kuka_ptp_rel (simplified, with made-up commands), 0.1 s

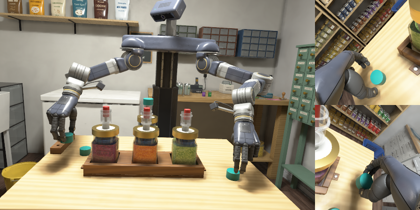R joints 68 70 -80 87 49 -66 33, 563 -396 926, 0 0 -100, 97 -26 0, 35, tips 15 19 124, 24 70 125, 6 69 125, -10 43 56, -22 41 51. L joints 39 75 -93 72 60 -49 26, 637 181 873, 0 0 -100, -97 25 0, 62, tips 15 -8 125, 24 -86 126, 7 -85 126, -10 -40 66, -22 -39 60. Torso joints 571. Base. Camera 1277 -132 1187, -98 6 -19, 5 100 5

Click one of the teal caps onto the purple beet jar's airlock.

R: PTP_REL {A1 -1.25, A2 2.15, A3 1.78, A4 0.77, A5 1.45, A6 -2.63, A7 1.07}
R: GRIP(20.6)
L: PTP_REL {A1 0.00, A2 -0.08, A3 -0.05, A4 -0.03, A5 -0.08, A6 0.08, A7 0.02}
SET_torso({t1 0.8})
